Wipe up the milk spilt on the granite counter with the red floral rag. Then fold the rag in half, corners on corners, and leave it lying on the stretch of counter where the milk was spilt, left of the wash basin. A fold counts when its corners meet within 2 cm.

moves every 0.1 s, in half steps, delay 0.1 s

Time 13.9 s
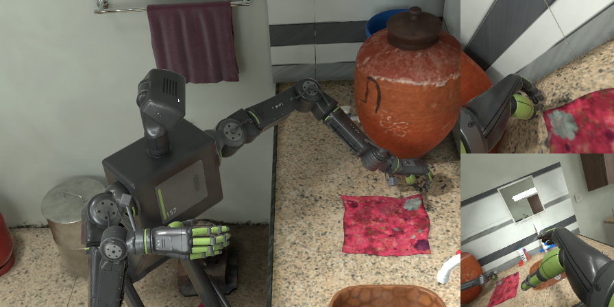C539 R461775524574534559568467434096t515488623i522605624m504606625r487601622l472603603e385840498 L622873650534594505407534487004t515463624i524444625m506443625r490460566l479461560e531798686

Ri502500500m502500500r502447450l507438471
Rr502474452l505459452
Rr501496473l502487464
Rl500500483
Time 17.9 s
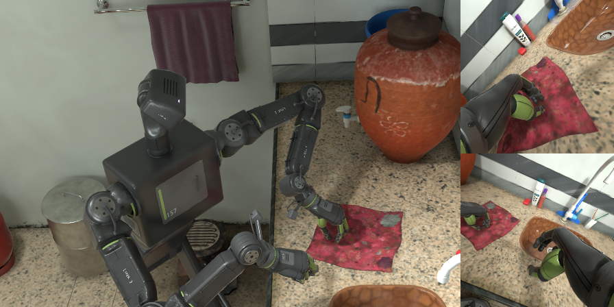C539 R514843544509595530599493490040t515519624i523574625m506574625r490540566l478539560e421835505 L546877606512599496406513531008t516467625i524444625m506443625r490460566l479461560e532801683

R508512504496498504500 L498484500t499497499
hold
R496498500
hold
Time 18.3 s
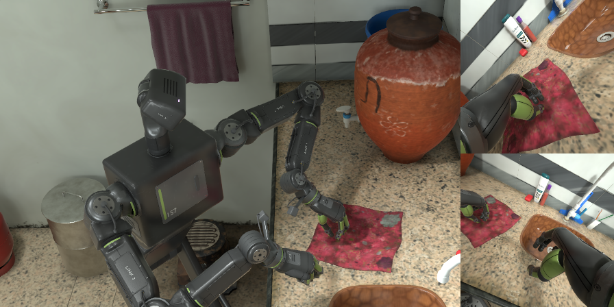C539 R516846544506596527600496492040t515519624i523574625m506574625r490540566l479539560e424831504 L546874605512599497406512531005t515463624i524444625m506443625r490460566l479461560e532800684

hold
hold
R496496500
hold
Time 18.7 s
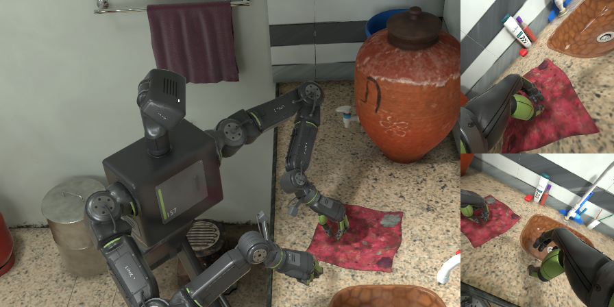C539 R516846544507596527600495492040t515519624i523574625m506574625r490540566l479539560e424832504 L546874605512599497406512531005t515463624i524444625m506443625r490460566l479461560e532800684

R496496500
hold
hold
R505512542498502500500e518486503 L506490526496502504500t500512500i500487500m500488500
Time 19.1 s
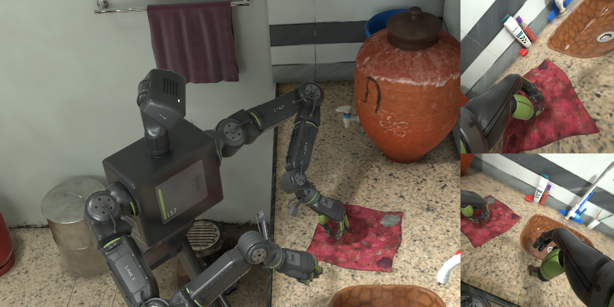C539 R516846544507596527600495492040t515519624i523574625m506574625r490540566l479539560e424832504 L546874605512599497406512531005t515463624i524444625m506443625r490460566l479461560e532800684

R515526583496504500500e541490523 L517484551494502506500t500518500i500484500m500482500
R519530603496504502500 L522480568492502507500i500484500e432438566
R520532601496504502500 L522480566492504507500i500492500e430442556
R520532597494506502500e555500550 L516482563494504508500e433446546
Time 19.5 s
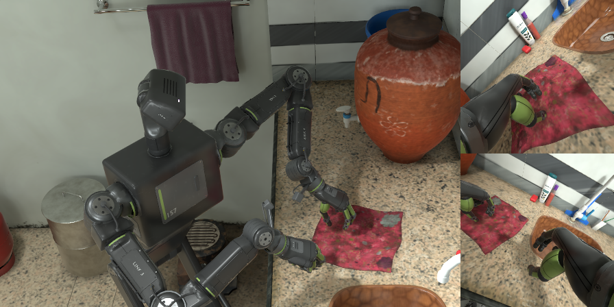C539 R520851561506597524599496489040t515519624i523574625m506574625r490540566l479539560e430831508 L550871616507599492406510532038t515479624i524427625m506427625r490460566l479461560e523790694

R518534593496506502500e557474542 L510486563494504508500
R517534585496506502500e558454536 L504492564496504506500
R515536575494506502500e556450538 L498496566498504506500
R516538567494506502500e549472549 L490500567500506506500
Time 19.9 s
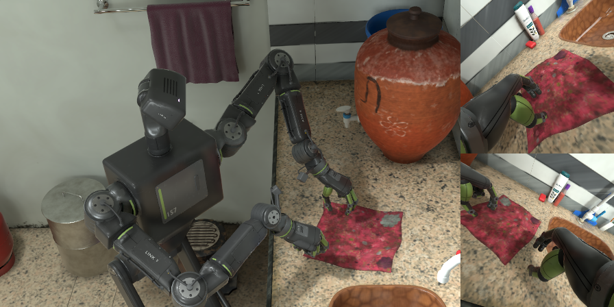C539 R525860580505598520599498485040t515519624i523574625m506574625r490540566l479539560e442827518 L552869630502599488407506535040t515481624i524426625m506425625r490460566l479461560e509779702

R514538559494506502500 L486502569500506506500
R513538555492506501500 L484502569500506506500
R511536549492506499500 L484502563500504506500
R506522530 L489502541
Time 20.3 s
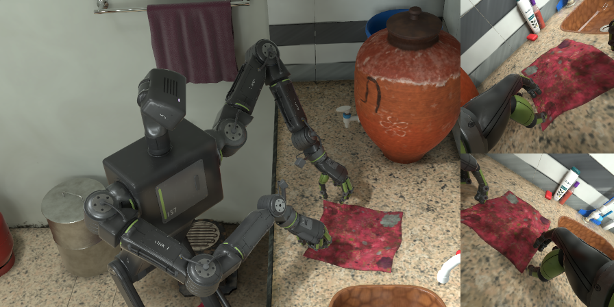C539 R528869592504599514598498481040t515519624i523574625m506574625r490540566l479539560e451824529 L549870645497599488408502539041t515481624i524426625m506425625r490460566l479461560e498771705

hold
R498498498
hold
hold
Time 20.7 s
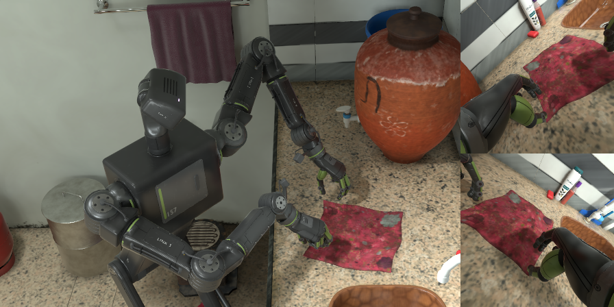C539 R529870595505599513598498480040t515519624i523574625m506574625r490540566l479539560e453825533 L549870648496599488408501540041t515481624i524426625m506425625r490460566l479461560e495768705

L498498500
R500504500 L498504500
R500516496500498500500 L500514500
R501524492 L502522500
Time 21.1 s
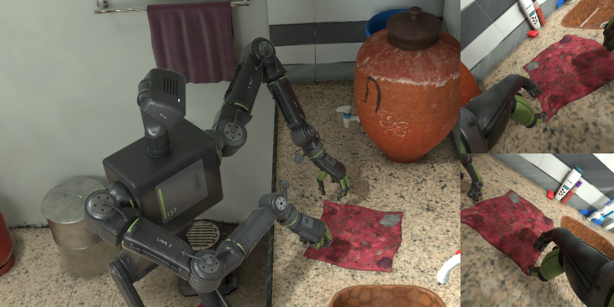C539 R529871595505599513598497480040t515519624i523574625m506574625r490540566l479539560e453825533 L549871648496599488408501540041t515481624i524426625m506425625r490460566l479461560e496769705

R501528490 L502522502
R503526492500498500500 L502522502502498500500
R501526492 L502522502
R500520494 L500518500
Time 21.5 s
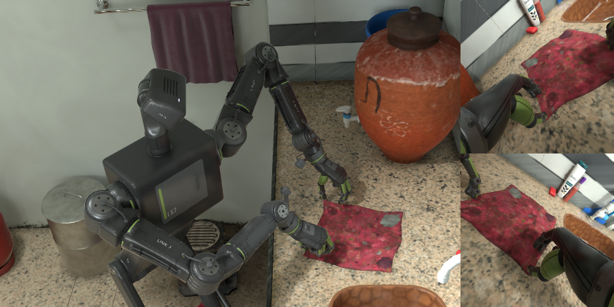C539 R530877593505599513598498481040t515519624i523574625m506574625r490540566l479539560e452827533 L549877649496599489408501539041t515481624i524426625m506425625r490460566l479461560e497774706

hold
R498500500
hold
hold
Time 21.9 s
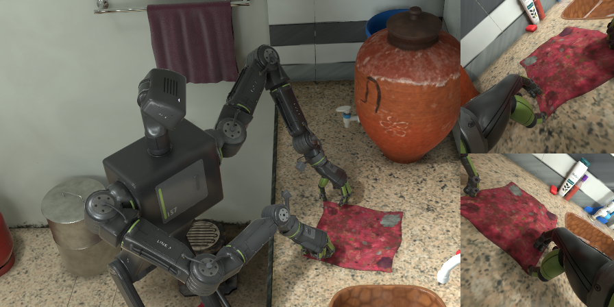C539 R530880592505599513598498481040t515519624i523574625m506574625r490540566l479539560e451828533 L550879649496599489408500539041t515481624i524426625m506425625r490460566l479461560e498777707

R498502498 L498500500
R498508498e498510506 L500504500
R500510498e495518510 L500506498
R500512498e495520512 L498506496
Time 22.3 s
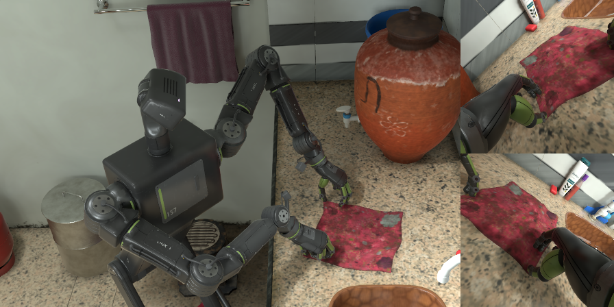C539 R530881592505599513598497482040t515519624i523574625m506574625r490540566l479539560e451829533 L550880649496599489408501539041t515481624i524426625m506425625r490460566l479461560e498777707

R498516498m500501501e493522512 L498506496
R498520498e493522512 L500506496
Re493518510
Rt501505500i500498500m500499500r500500499l500500499
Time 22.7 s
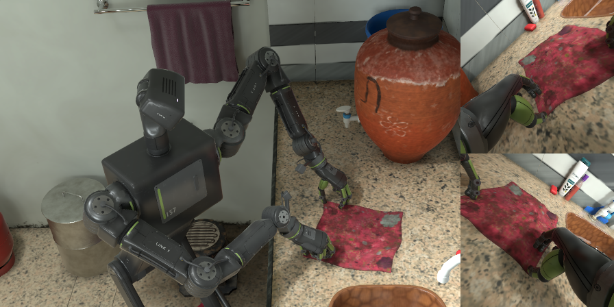C539 R531881592505599513598497482041t515518624i523574625m506573624r490540566l479539560e450832534 L550881648496599489408501539040t515481624i524426625m506426625r490460566l479461560e499779707

R498522496t501510499i500496500m500497500r500500497l501500497
Rt501511499
R498520496i500497500m500497500r500500497l501501497 Lm500499501
Rt500504500r500500497l501500497
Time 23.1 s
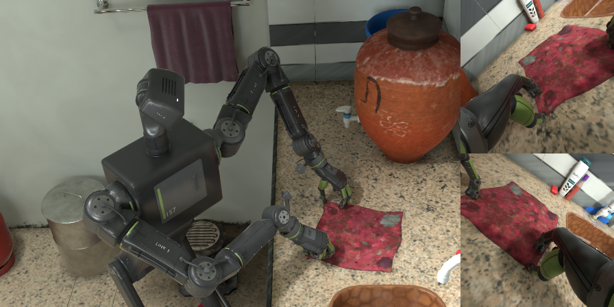C539 R531881592505599513598498482030t516525623i523571625m506571624r490540564l479539557e450833535 L550881649496599489408501539040t515481624i524426625m506426625r490460566l479461560e499779707

Rt499500501m500499501r500500497
Rt499498501r500500497l500500498
Rt499497501r500501499
Rl500501500
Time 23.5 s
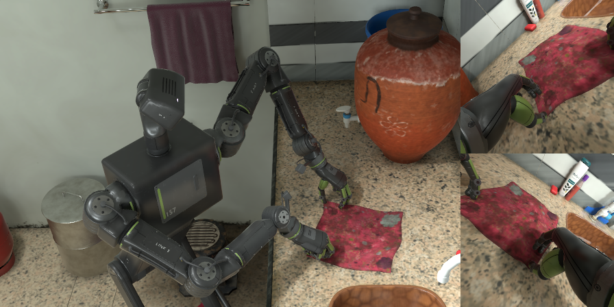C539 R531881592505599513598497482027t516527623i523569625m506569623r490540560l479540554e450833535 L550881649496599489408501539040t515481624i524426625m506426625r490460566l479461560e499779707

Ri500501500r500501501l500500501 Lm501499501
Rt499496501r500500502l500500502
R496516496m500502501r500500502l500499502
R496506496r500500502l500499502
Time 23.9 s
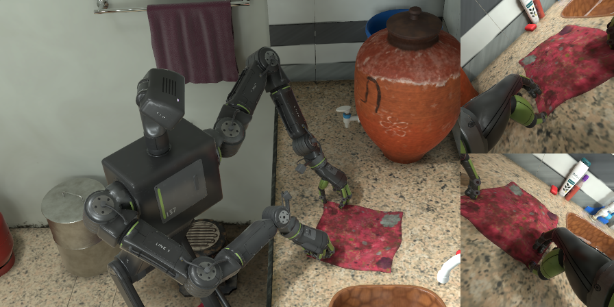C539 R531881592505599513598497482027t516527623i523570625m506569623r491541562l479540556e450833535 L550881649496599489408501539040t515481624i524426625m507426625r490460566l479461560e499779707

R496498496r500500502 Lm500498501
Rl500500501 Lm499498501
Rm500501501l500500501 Lm499497501
Rt500498501r499500501
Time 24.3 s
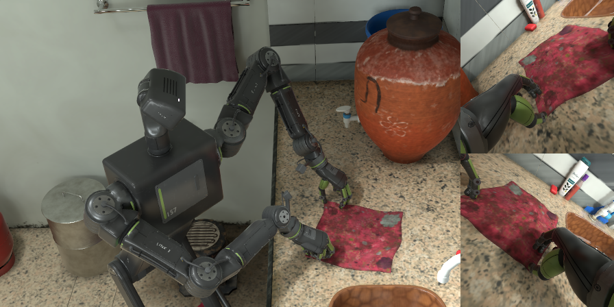C539 R531881592505599513598498481031t515524624i523570625m506570624r491541564l478539557e450833535 L550881648496599489408501539040t515481624i524426625m507427625r490460566l479461560e499779707

hold
R498500498t500501500i500499500m500499500r500500501 Lt500495500i500505500m500504500
Rt500508498i500496499m500495499r500500499l501500499
Rt501515496i499492498m500492498r500500497l501501498 Li500505500m500505500
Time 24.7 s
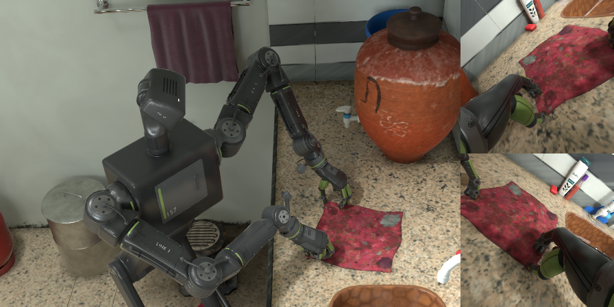C539 R530881592505599513598498481030t515524624i523570625m506570625r490540565l478539558e450833534 L550881648496599489408501539036t515479624i524428625m506428625r490460566l479461560e499779707

Rt501518495i499491498m500491497 Lt500496500i500505500m500504500
Ri499493499m500493498r500500497l501501498 Lt500496500i500505500m500504500
Rt501508498i500495499m500495499r500500497l500500498 Lt500496500i500505500m500504500
Ri500496500m500496500l500500498 Lt500496500i500505500m500504501
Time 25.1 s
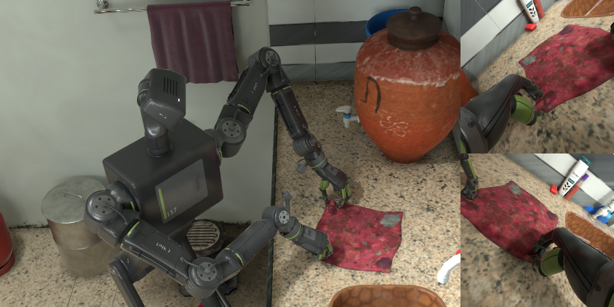C539 R531881592505599513598498481003t516542619i522560623m506560622r490541561l479540555e449833534 L550881648496599489408501539025t515474624i524435625m506434625r490460566l479461560e499779707

Rt500503500i500496500m500497500r500501497l500500498 Lt500496500i500505500m500504501
Rt500503500i500496500m500497500l500501498 Lt500496500i500505500m500504501
Rt500505499i500496499m500496499r500501498l500501498 Lt500496500i500505500m500505500
Rt500506499i500495499m500496500r500501498l500501498 Lt500496500i500505500m500505500
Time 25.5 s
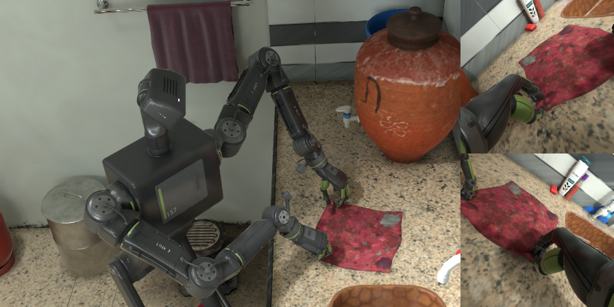C539 R530881592505599513598498481000t517545620i523557623m506556622r490541558l478541553e449833534 L550881648496599489408501539015t515470624i524441625m506439625r490460566l479461560e499779707

Ri499495499m500496500 Lt500496500m500505500
Rt500506499i499495499r500501499l500501499 Lt500495500
Rt500506498i499495499m500496499 Lt500495500
Ri499494499m500496499 Lt500495498i499504499m500502499
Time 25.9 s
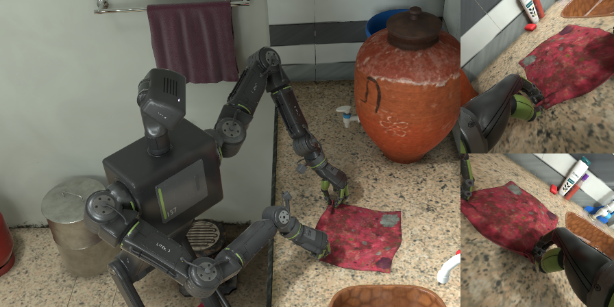C539 R531881592505599513598498481000t516548620i523555624m506553622r490542556l478542551e449833534 L550881648496599489408501539005t515465624i524445625m506444625r490460566l479461560e499779707

Rt501506498i499493498m499496499 Lt501488496i498508498m500506498r500500497l500500498
Rt501507497m499496498 Lt501486494i498509497m499508497
Ri499493497 Lt501488496m499505498r500500497l501500497
Rt501507498m500496499 Lt501490497i499506498r500500497l501499497
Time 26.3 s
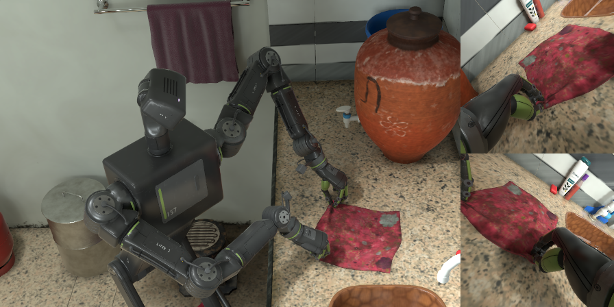C539 R531881592505599513598498481000t516547620i523555624m505552623r490542556l478542551e449833534 L550881648496599489408501539000t515461623i523448625m506447624r490460564l479461558e499779707

Rt501506498i499493498r499501499 Lt501492497i499505498m500502499r500500497
Ri499494498 Lt501494498r500500497l500500498
R498496498t501504498m500497499 L498496500t500497499i499503499m501501500r500500497l500500498
R498490498t500503499i499495498m500498499 L498490500l500500498
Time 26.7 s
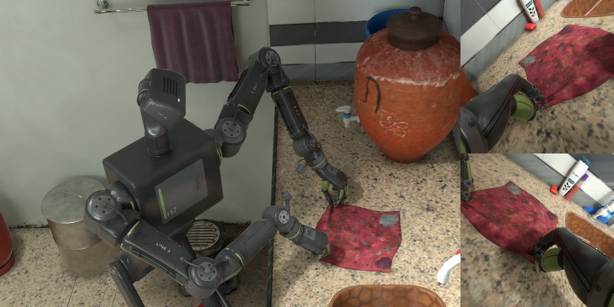C539 R531881592505599513598498481000t516547621i523554625m506551623r490543556l478542551e449833534 L550881648496599489408501539000t515461623i524448625m506447624r490460560l479460555e499779707

R498484500t500501500i499496499m500499500 L498484500t500498499r500499499l500499499
R498478500t499492503i500501501m501504502r501497510l501497509 L498478498t500498500m499500500r500498500
R498474500 L496474498t500499500i500502499l500500501
R498468500 L496468500r500500501
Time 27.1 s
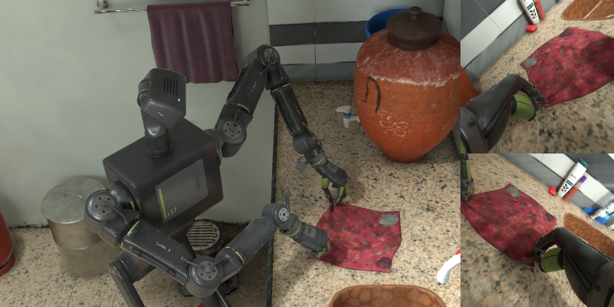C539 R531878592505599513598498481000t516543623i523555625m506553625r490541561l478540555e450831534 L550878648496599489408500539000t515461624i523448625m506447624r490459559l479459553e499776707

R498464498 L498464500t500499500i500501500m501500500r500500502l500500502
R498462498 L498462498t501500500r500501503l501500502
R498466500 L498466500t500501500m501499501l501501502
R498480500 L498480500t499500500r500501502l500501502
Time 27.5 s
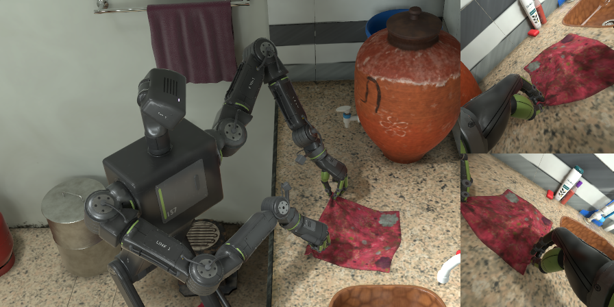C539 R531870592505599513598498481001t515539624i523555626m507555625r490540566l479539560e451828533 L550871648496599489408501539000t515462624i524448626m507447625r490459561l479460555e497769705

R498492500 Lt500499500
Lt500499500r500500502
R498498500 Ll501500501
Lm500501500
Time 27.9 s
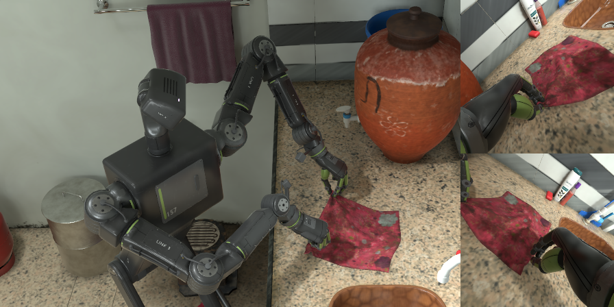C539 R531869592505599513598498481001t515539624i523555626m507555625r490540566l479539560e452827532 L550869648496599489408501539000t515462624i524448626m507446625r490460564l478461557e496767704

hold
Rt500491500i500508500m500509500 Ll500500501
R498504502t500480501i500514500m500518500
R498508504t500482500i500515500m500518500
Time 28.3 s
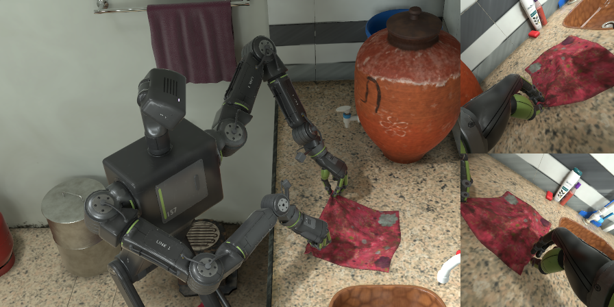C539 R531869592505599513598498481010t515534624i523559626m507560625r490540566l479539560e452827532 L550869648496599489408501539000t515462624i524448626m507446626r490459564l479461558e496767704

R498508506i500513500 Lr500500501
R496508506500502500500
R496508506
R498508506
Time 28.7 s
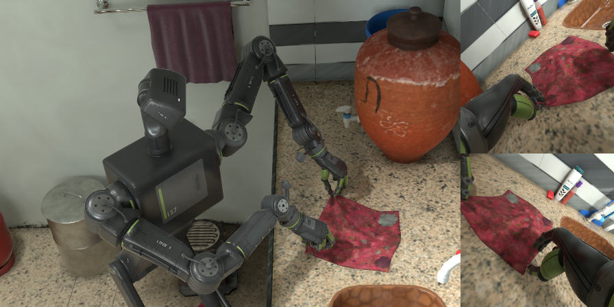C539 R530871593505599513598498481040t515520624i523574626m507575625r490540566l479539560e452828533 L550869648496599489408501539000t515462624i524448625m507446626r490459565l479461559e496767704

R498508504500502498500e499512512
R498508504
R498508506
R498508506
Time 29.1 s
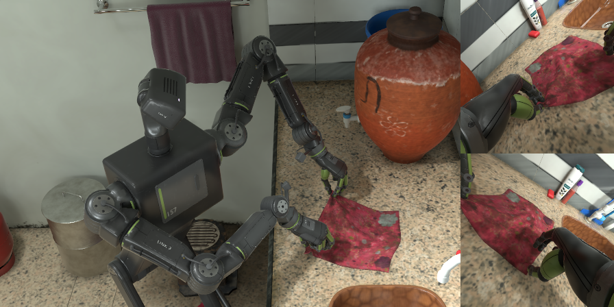C539 R530873594505599513598497480040t515519624i523575626m507575625r490540566l479539560e451830535 L550869648496599489408501539000t515462624i524448626m507446626r490459565l479461559e496767705

R498508506
R498508504
R496508504500502498500
R496508504
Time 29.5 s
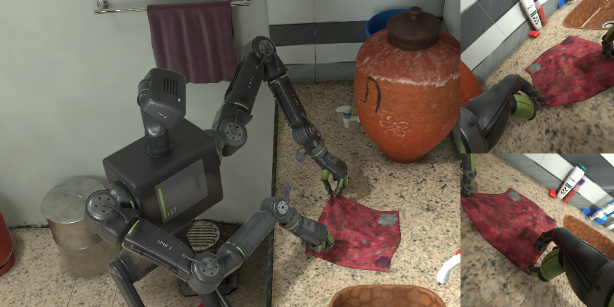C539 R530876596506599513598497479040t515519624i523575626m507575625r490540566l479539560e451831536 L550869648496599489408501539000t515462624i524448625m507446626r490459565l479461559e496767705

R498510506
R498510504
R498510502
R498512500
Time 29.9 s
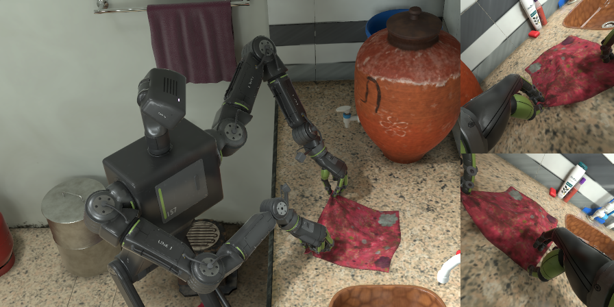C539 R530878597506599513598496479040t515519624i523575626m507575625r490540566l479539560e451832537 L550869648496599489408501539000t515462624i524448626m507446626r490459565l479461559e496767705

R498512500
R498510500
hold
R498500500
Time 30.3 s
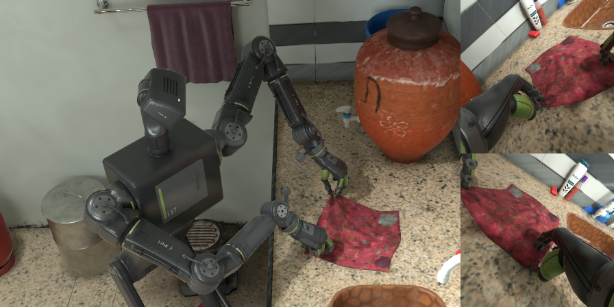C539 R530881597506599513598496479040t515519624i523575626m507575625r490540566l479539560e451833538 L550869648496599489408501539000t515462624i524448625m507446626r490459565l479461559e496767705

hold
hold
Rt500505501i500495500m500495500
Rt500505500
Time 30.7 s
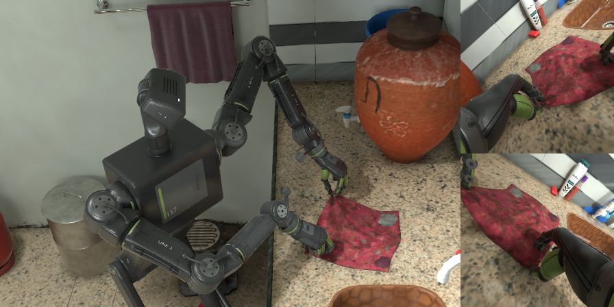C539 R530881597506599513598497479040t515519624i523575626m507575625r490540566l479539560e451833538 L550869648496599489408501539000t515462624i524448626m507446626r490459565l479461559e496767705

Ri500494500m500495500
Rt500505500i500494500m500495500
Ri500494500m500495500
Rt500504500i500494500m500495500
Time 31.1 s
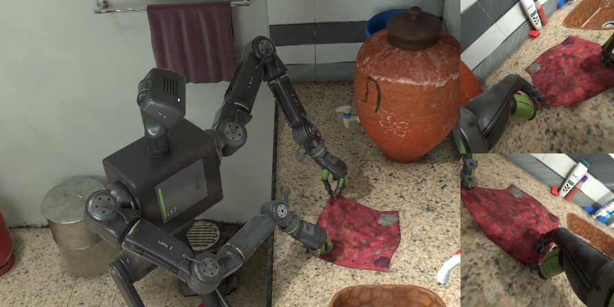C539 R530881597506599513598497479027t515525624i523567626m507568625r490540566l479539560e451833538 L550869648496599489408501539000t515462624i524448625m507446626r490459565l479461559e496767705

Rt500505500i500494500m500495500
Rt500505500i500494500m500495500
Rt500505500i500494500m500495500
Rt500505500i500494500m500495500
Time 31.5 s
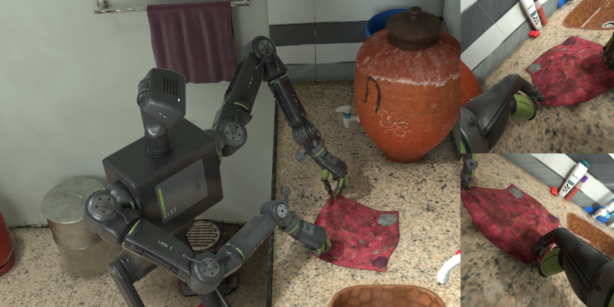C539 R530881597506599513598496479015t515530625i523559626m507562625r490540566l479539560e451833538 L550869648496599489408501539000t515462624i524448625m507446626r490459565l479461559e496767705

Rt500505500i500494500m500495500
Rt500505500i500493500m500495500
Rt500505500i500493499m500495500
Rt500505500i500493498m500495500
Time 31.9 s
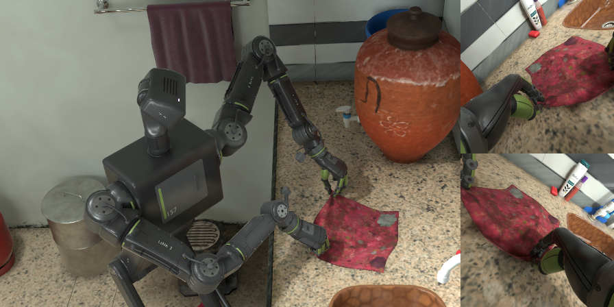C539 R530881597507599513598496479003t516536625i524553626m507556625r490540566l479539560e451833538 L550869648496599489408501539000t515462624i524448625m507447625r490459565l479461559e496767705

Rt499505500m500495500
Rt499506500m500495500
Rt500508499m500494499 Li500501500
Rt500509497m499497498
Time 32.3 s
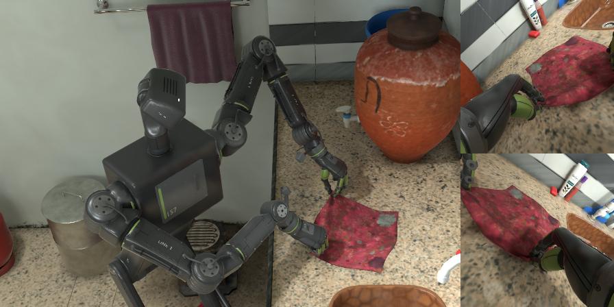C539 R530880597507599513598496479000t515537626i524548625m507552626r490540566l479539560e451833538 L550869648496599489408501539000t515462624i524448625m507447625r490459565l479461559e496767705

Rt501517494i498494498m499493496r500500498l500500498
Rt502524490i496491496m498489494r500500497l501500497
Rt502524490i496490496
Rr500500497l501501497
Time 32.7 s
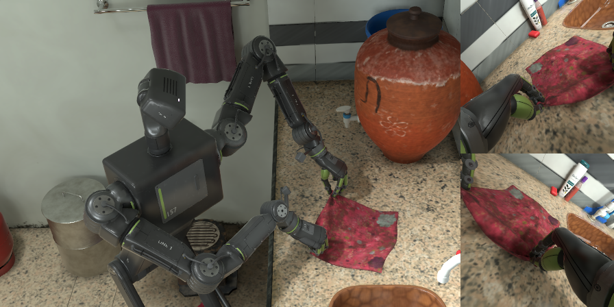C539 R530881597507599513598496479000t515539625i524548625m507552626r491540563l479539557e451833538 L550869648496599489408501539000t515462624i524448626m507447625r490459565l479461559e496767705

Rr500500497
Rm499488494l500500498
Rr499500497l500500498
R498500498l500500498
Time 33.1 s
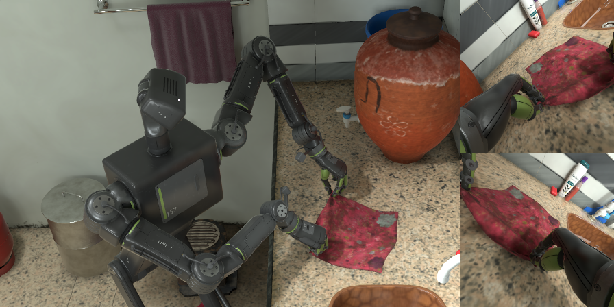C539 R530880597507599513598496479000t515540625i523545624m506552626r491540560l479540555e451833538 L550869648496599489408501539000t515462624i524448626m507447625r490459565l479461559e496767705

R498494498r500501497l500501498
R498486498r500501498l500501498
R496478496
R496474496r500501499l500501499
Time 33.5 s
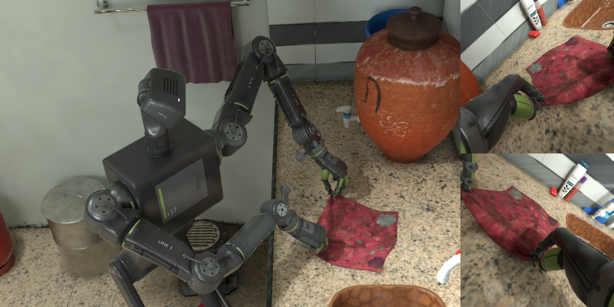C539 R530879597506599513598496479000t515540625i523545624m507552626r490541557l479541552e451832537 L550869648496599489408501539000t515462624i524448626m507447625r490459565l479461559e496767705

R496468496l500501499
R496464494r500501499
R497462492r499501499e506490498
R496466494r499502499
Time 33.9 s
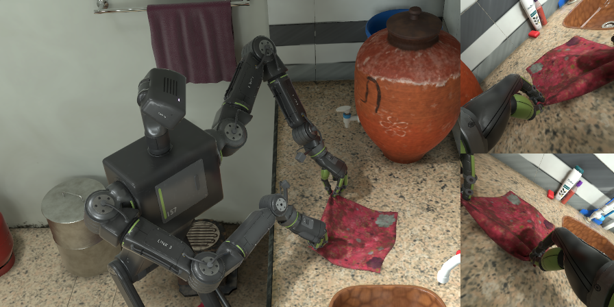C539 R530872596507599513598496479000t515540625i523545624m507552626r490542556l478542551e452829536 L550869648496599489408501539000t515462624i524448626m507447625r490459565l479461559e496767705

R496480496
Rr500501500
hold
hold
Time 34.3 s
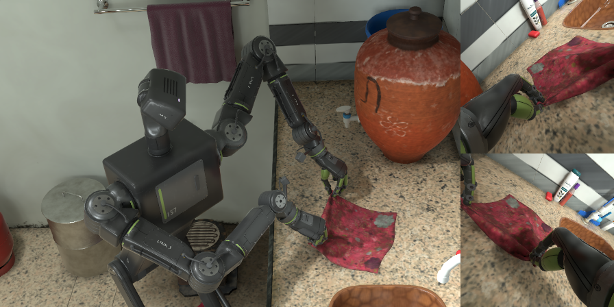C539 R530869595506599513598496479000t515540625i523545624m507552626r490543556l478542551e452828535 L550869648496599489408501539000t515462624i524448626m507447625r490459565l479461559e496767704

R498498500
hold
hold
hold
